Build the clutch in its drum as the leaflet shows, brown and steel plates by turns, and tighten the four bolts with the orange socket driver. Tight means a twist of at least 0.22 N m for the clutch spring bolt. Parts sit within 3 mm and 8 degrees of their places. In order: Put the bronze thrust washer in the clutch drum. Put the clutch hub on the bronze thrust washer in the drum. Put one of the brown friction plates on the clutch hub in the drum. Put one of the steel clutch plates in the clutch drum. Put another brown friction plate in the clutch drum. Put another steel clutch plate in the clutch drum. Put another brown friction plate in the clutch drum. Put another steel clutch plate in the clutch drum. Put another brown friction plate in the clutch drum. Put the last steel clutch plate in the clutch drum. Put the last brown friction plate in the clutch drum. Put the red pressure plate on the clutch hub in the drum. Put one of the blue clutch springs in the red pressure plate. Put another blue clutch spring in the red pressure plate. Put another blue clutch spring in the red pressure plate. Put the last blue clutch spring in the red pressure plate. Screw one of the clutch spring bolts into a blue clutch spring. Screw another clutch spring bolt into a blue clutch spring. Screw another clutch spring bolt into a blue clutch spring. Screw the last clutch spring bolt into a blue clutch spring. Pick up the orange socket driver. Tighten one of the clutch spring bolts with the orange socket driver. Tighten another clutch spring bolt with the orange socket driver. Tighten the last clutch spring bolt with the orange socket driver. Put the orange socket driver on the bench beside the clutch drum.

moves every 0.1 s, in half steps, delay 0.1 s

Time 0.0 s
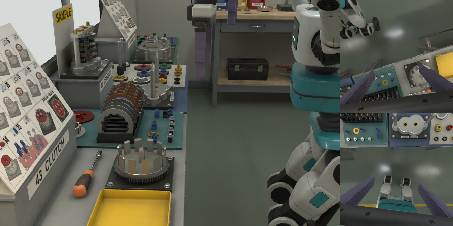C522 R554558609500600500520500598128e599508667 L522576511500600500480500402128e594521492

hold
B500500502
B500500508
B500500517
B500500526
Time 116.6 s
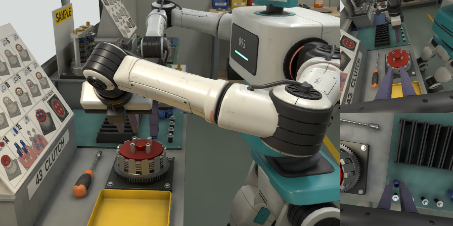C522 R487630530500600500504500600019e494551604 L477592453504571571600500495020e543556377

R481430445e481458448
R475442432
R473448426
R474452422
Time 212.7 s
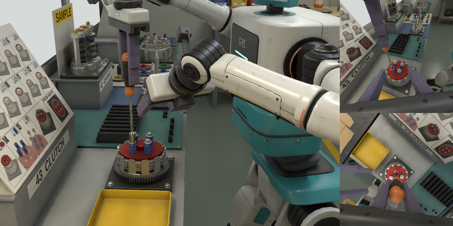C522 R476575480500600500451500587033e491526551 L492585462466560572591500542065e573559368

R500500500500502500500
R500500500500532500500
R500500500500578500500
R500500500500608500500
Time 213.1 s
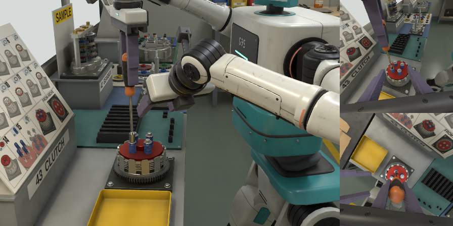C522 R476575480500600500468500595033e492526551 L492585462466560572591500542065e573559368

R500500500500616500500e510478505
R500500500500616500500
R500500500500616500500
R500500500501616502500
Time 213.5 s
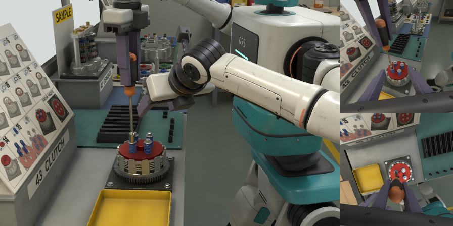C522 R476575480501600500552500585033e493522552 L492585462466560572591500542065e573558368

R498500501501616502500
R498500501501616502500e518474500
R500500503501618502500
R500500503503618500500
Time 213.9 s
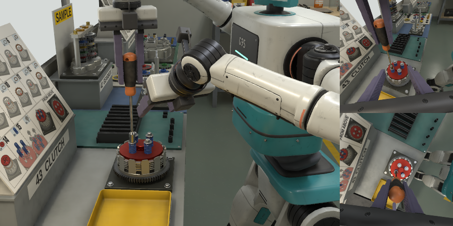C522 R476575480501600499599500513033e496517552 L492585462466560572591500542065e573559368

R500500503503616500500
R500500503503616500500
R501502502504616499500e524472487
R501502502504616499500
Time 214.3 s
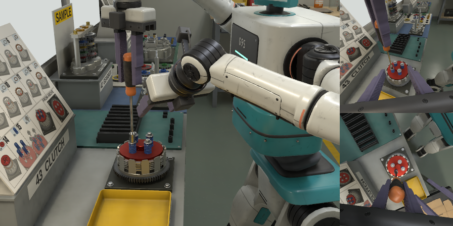C522 R476575480500600498573499431033e499513552 L492585462466560572591500542065e573559368

R503502503504616499500
R503502503504616499500
R503500503503616497500
R503500503503616497500e528478481
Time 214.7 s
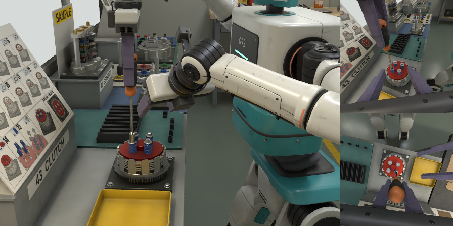C522 R476575480499600499492499400033e504507550 L492585462466560572591500542065e573559368

R503502503503616497500
R504502502503616497500
R504500502503616497500
R503500500503602497500
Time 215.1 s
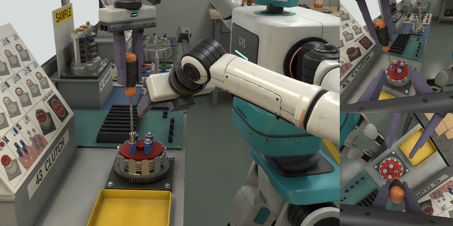C522 R476575480499600499418499443033e510502547 L492585462466560572591500542065e573559368

R503500500500578497500e523488480
R503500500500552497500
R503500500502532499510
R503500500502516499507
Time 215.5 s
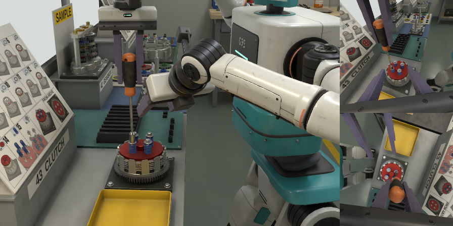C522 R476575480499600500400499493033e516499544 L492585462466560572591500542065e573559368

hold
hold
hold
R499500498499470498500
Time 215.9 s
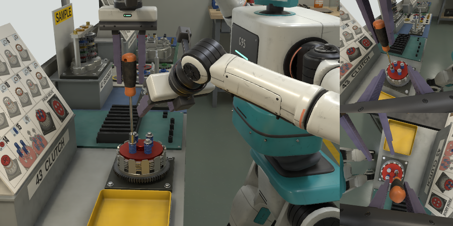C522 R476575480500600500400500497040e516499543 L492585462466560572591500542065e573559368

R500500500500422500500
R500500500500394500500
R500502500502386499500
R500500500500386500500
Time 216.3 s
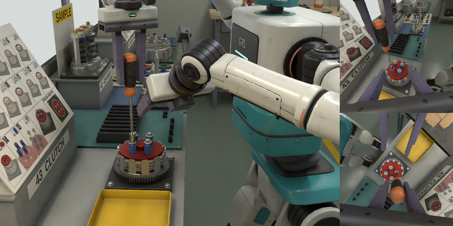C522 R476575480500600500419500441040e512501546 L492585462466560572591500542065e573559368

R500500500500386500500
R500500500500386500500e478518511
R499500498500386500500
R500500500500386500500
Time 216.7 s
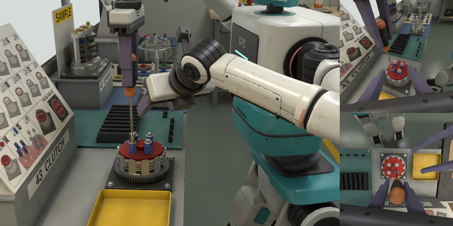C522 R476575480500600500493500400040e506506549 L492585462466560572591500542065e573559368

R500502500500386500500
R500500500500386500500
R500500500500386500500e484520506
R500500500500386500500
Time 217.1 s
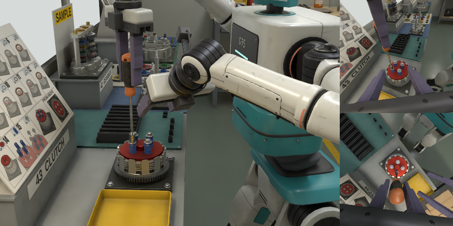C522 R476575480500600500572500431040e500511551 L492585462466560572591500542065e573559368

R500500500500388500500
R500500500500408500500
R500502500500438500500
R500502500500456500500
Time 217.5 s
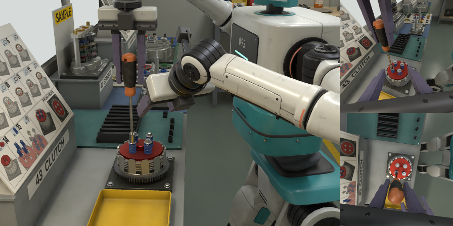C522 R476575480499600500600501499040e497516552 L492585462466560572591500542065e573559368

R500500500500462500500
R500500500502462499500
R502500499502462499500
R502500499500444500500e497504500
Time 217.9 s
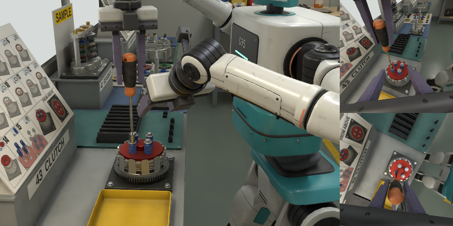C522 R476575480500600500596500529040e496518552 L492585462466560572591500542065e573559368

R500500500500412500500
R500500500500412500500
R500500500500438500500
R500500500500456500500
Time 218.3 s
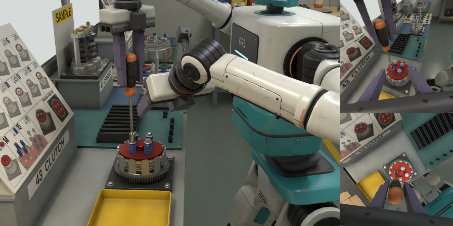C522 R476575480500600500565500576040e494520552 L492585462466560572591500542065e573559368

R501500502500462500500
R500500500500464500500
R500500500500462500500
R500500500500442500500
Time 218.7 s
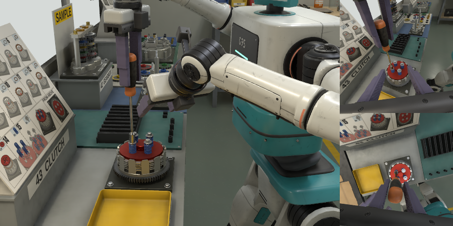C522 R476575480500600500540500592040e493522552 L492585462466560572591500542065e573559368

R500500500500412500500
R500502500500392500500e495512497
R500500500500388500500
R500500500500416500500
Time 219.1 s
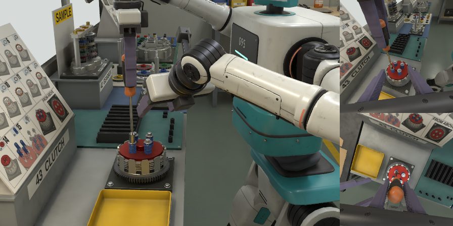C522 R476575480500600499472501596040e492525552 L492585462466560572591500542065e573559368

R500500500501462502500
hold
hold
R500500500500500500460
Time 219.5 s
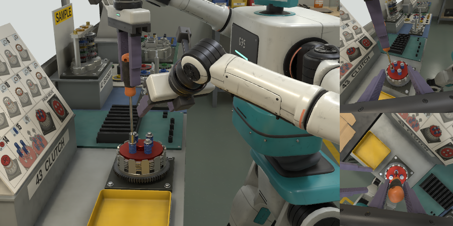C522 R476575480500600500447500585040e491526551 L492585462466560572591500542065e573559368

hold
hold
hold
R500500500500502500500
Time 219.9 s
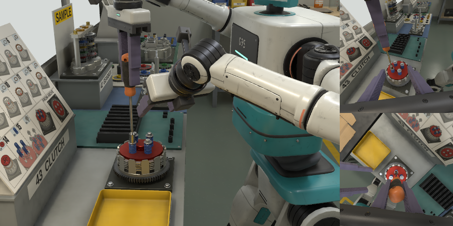C522 R476575480500600500447500585033e491526551 L492585462466560572591500542065e573559368

R500500500500532500500
R500500500500580500500
R500500500500608500500
R500500500500616500500
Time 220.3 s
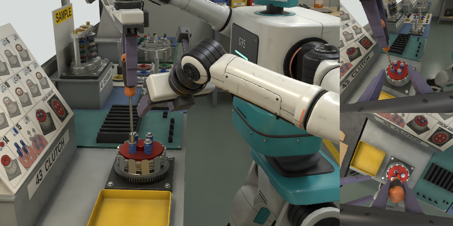C522 R476575480500600500484500599033e492525551 L492585462466560572591500542065e573559368

R498500501500618500500e511476504
R498500501500618500500
R498500501500618500500
R500500500501616502500
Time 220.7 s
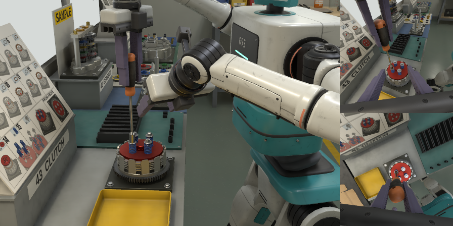C522 R476575480501600499567500574033e494521552 L492585462466560572591500542065e573559368

R500500500501616502500
R500500503503618500500e517474498
R500500503503618500500
R500500503503618500500
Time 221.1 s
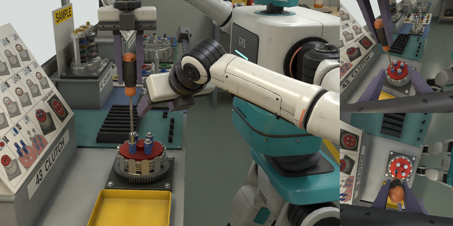C522 R476575480500600499600500494033e496517552 L492585462466560572591500542065e573559368

R500500503503618500500
R501500502503618500500e523472490
R501500502503616500500
R503500503503616500500
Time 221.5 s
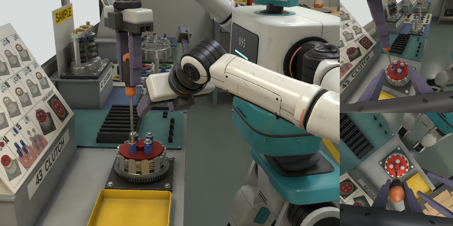C522 R476575480499600499557499418033e500511552 L492585462466560572591500542065e573558368

R503500503503618497500
R501500502503618497500e528476481
R501500502503616497500
R504500502502616499500
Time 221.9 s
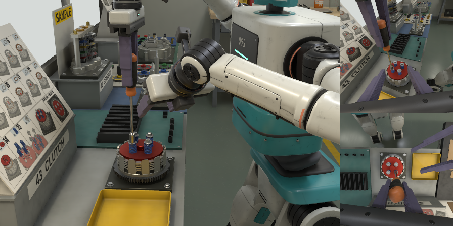C522 R476575480499600499472499404033e505506550 L492585462466560572591500542065e573558368

R504500502502618499500
R501500502503618497500
R501500502503602497500
R503500500502578499500e524488482
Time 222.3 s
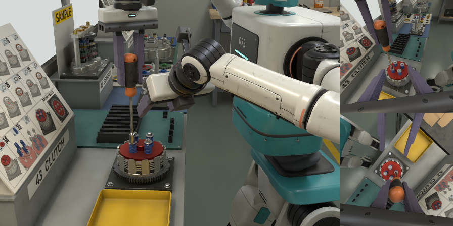C522 R476575480499600500408499461033e511501546 L492585462466560572591500542065e573558368

R503500500502552499500
R503500500502530499510
R501500502500516497507
hold
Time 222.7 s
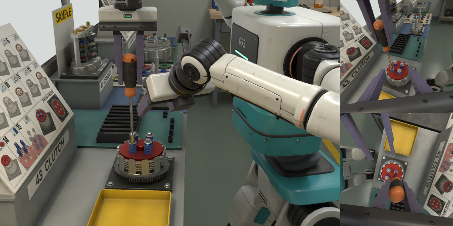C522 R476575480499600500400499495033e515499544 L492585462466560572591500542065e573559368

hold
hold
hold
hold
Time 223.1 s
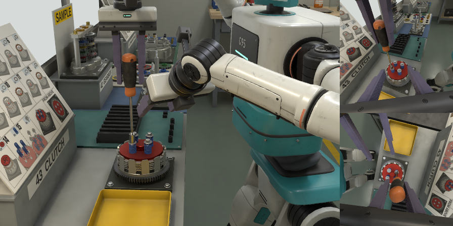C522 R476575480500600500400500497040e515499544 L492585462466560572591500542065e573559368

R500500500500470500500
R500500500500422500500
R500500500500394500500
R497500500500388500500
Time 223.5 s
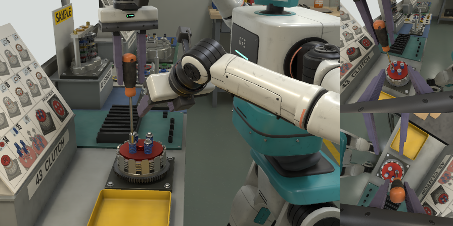C522 R476575480500600500409500459040e513501545 L492585462466560572591500542065e573559368

R500500500500386500500e476518513
R500500500500386500500
R500500500500386500500
R500500500498386501500
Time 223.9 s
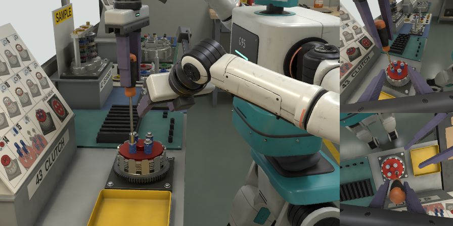C522 R476575480500600500472500404040e507505548 L492585462466560572591500542065e573559368

R500502500500386500500
R500500500500386500500
R500500500500386500500e482518507
R500502500500386500500
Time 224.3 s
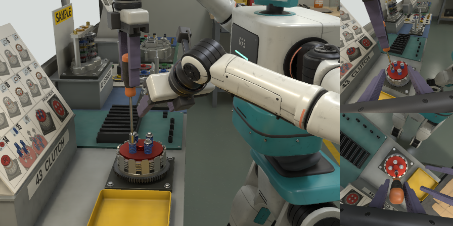C522 R476575480500600500556500417040e501511551 L492585462466560572591500542065e573559368

R500500500500386500500
R500500500500386500500
R500500500500386500500
R500500500500386500500e487518501
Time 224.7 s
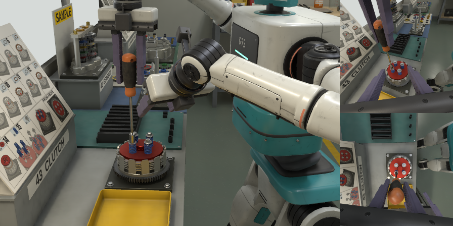C522 R476575480500600500599500490040e497515552 L492585462466560572591500542065e573558368

R500500500500386500500
R500500500500386500500
R500502500500386500500
R500500500502386499500
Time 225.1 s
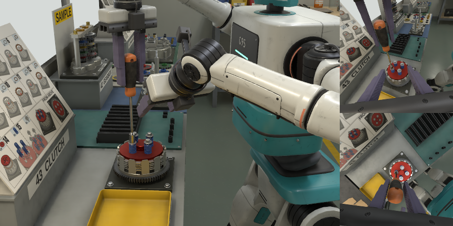C522 R476575480500600499572501570040e494520552 L492585462466560572591500542065e573558368

R500500500502386499500e495516494
R500500500500386500500
R500500500500406500500
R500500500500438500500
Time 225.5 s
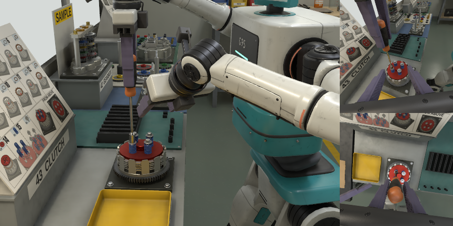C522 R476575480501600500495500600040e492524552 L492585462466560572591500542065e573559368

R502502499500458500500
R502500499501462502500
R500500500501462502500
R500500500500462500500
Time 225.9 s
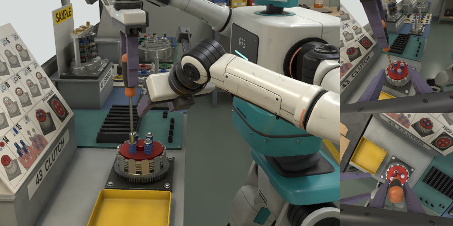C522 R476575480500600500461500592040e491526551 L492585462466560572591500542065e573559368

R500500500500474500500
R500500500500490500500
hold
R500500500500500500500
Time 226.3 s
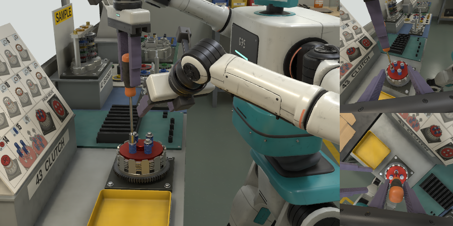C522 R476575480500600500447500585040e491527551 L492585462466560572591500542065e573559368

R498500501500500500460
hold
hold
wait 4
R500500500500532500500
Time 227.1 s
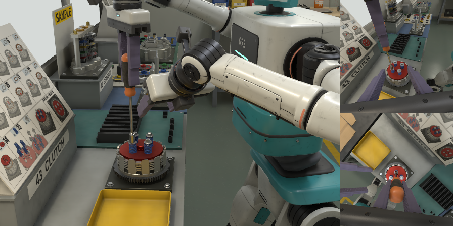C522 R476575480500600500447500585029e491527551 L492585462466560572591500542065e573559368

R500500500500580500500
R500500500500608500500e508480503
R500500500500616500500
R500500500500618500500
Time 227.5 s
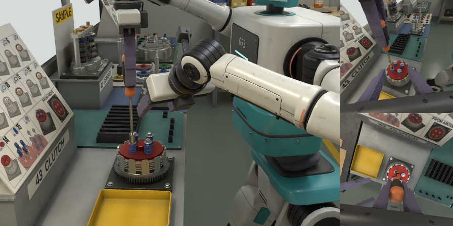C522 R476575480501600500495500600029e492525551 L492585462466560572591500542065e573559368

R500500500501618502500
R500500500501616502500e513476502
R498500501501616502500
R498500501501618502500
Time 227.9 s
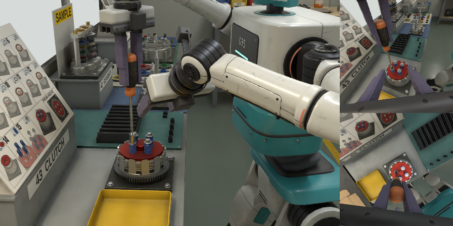C522 R476575480501600499575500567029e494521552 L492585462466560572591500542065e573559368

R500500503501618502500
R500500503503618500500e520472496
R500500503503618500500
R500500503503618500500
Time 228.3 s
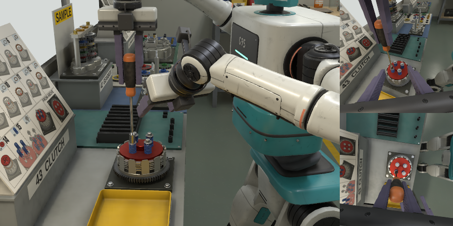C522 R476575480500600498599500483029e497516552 L492585462466560572591500542065e573559368

R500500503503616500500
R501500502504616499500
R501500502504618499500e527474485
R503500503504618499500
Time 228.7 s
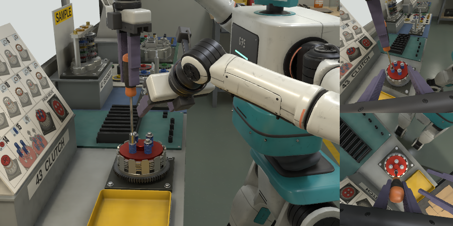C522 R476575480500600499549499413029e501511551 L492585462466560572591500542065e573559368

R503500503502618499500
R503500503502606499500
R501500502503590497500
R503500500503572497500e521486482
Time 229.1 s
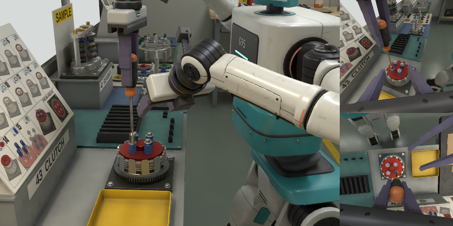C522 R476575480499600499465498406029e506505550 L492585462466560572591500542065e573559368

R503500500503558497500
R504500502502552499500
R504500502502552499500
R503500500500542497500
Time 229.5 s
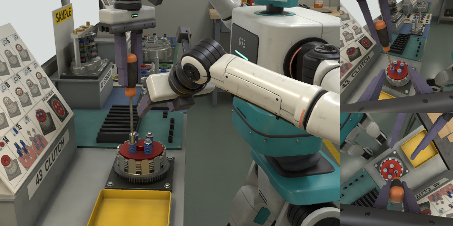C522 R476575480499600500425499433029e510502547 L492585462466560572591500542065e573559368

R503500500500528497500
R500500500500492500500
hold
hold
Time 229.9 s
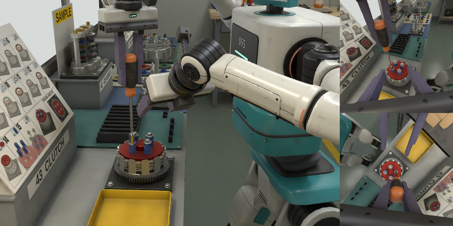C522 R476575480498600500416498446029e511502547 L492585462466560572591500542065e573559368

hold
hold
R500498500
R499494498500500497500
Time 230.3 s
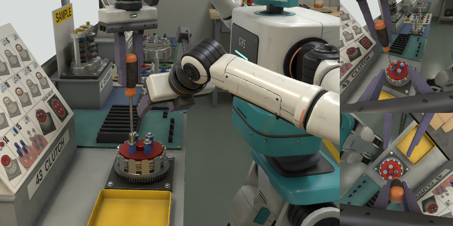C522 R476575480499600500418499443029e511502547 L492585462466560572591500542065e573559368

R497492500
R499492498
R500490500
R500488500
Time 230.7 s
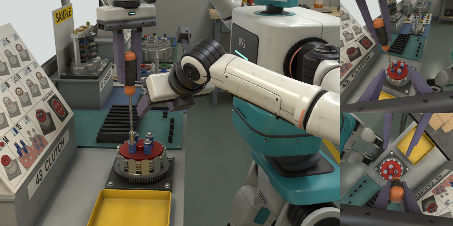C522 R475574480500600500418500443029e510502546 L492585462466560572591500542065e573559368

R500490500500488500500
R504492502500452500500
R507496505500422500500
R508498506500410500500
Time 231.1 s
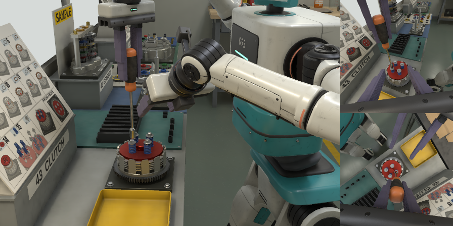C522 R476572480500600500434500425029e510503547 L492585462466560572591500542065e573559368

R509498508500408500500
R508498506500408500500
R508498506502408499500e486512512
R508500506502408499500e489510512
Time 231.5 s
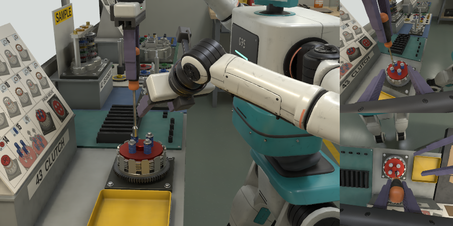C522 R478571482500600500498500400029e505506551 L492585462466560572591500542065e573559368

R510500505500408500500
R511500506500408500500
R509498508499408498500
R509500508499408498500
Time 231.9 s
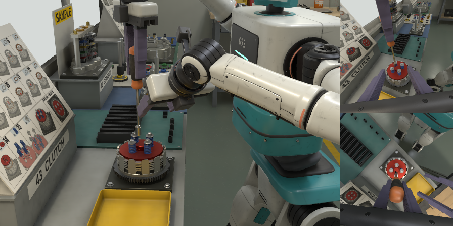C522 R480571483500600500564500423029e502509554 L492585462466560572591500542065e573559368

R508500506500408500500
R508500506500410500500
R509498508502410499500e489514509
R509500508502410499500e491512508
